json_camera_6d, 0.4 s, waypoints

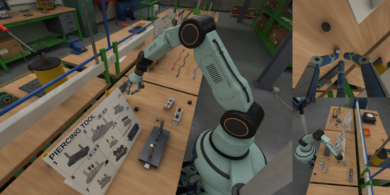R -109 -37 927, -41 75 52, -91 -35 -21, 15, tips 0 -16 146, 14 8 147, -13 8 147. Base. Camera 704, 4 -75 -66
{"arm": {"position": [-0.109, -0.037, 0.927], "rotation": [-0.025, 0.563, -0.826, -0.911, -0.353, -0.213], "gripper": 0.015, "thumb": [0.000, -0.016, 0.146], "index": [0.014, 0.008, 0.147], "middle": [-0.013, 0.008, 0.147]}, "base": [0.000, 0.000, 0.000]}

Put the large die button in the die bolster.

{"arm": {"position": [-0.110, -0.033, 0.937], "rotation": [-0.382, 0.278, -0.882, -0.763, -0.633, 0.131], "gripper": 0.022, "thumb": [0.000, -0.019, 0.146], "index": [0.016, 0.009, 0.147], "middle": [-0.016, 0.009, 0.147]}, "base": [0.000, 0.000, 0.000]}
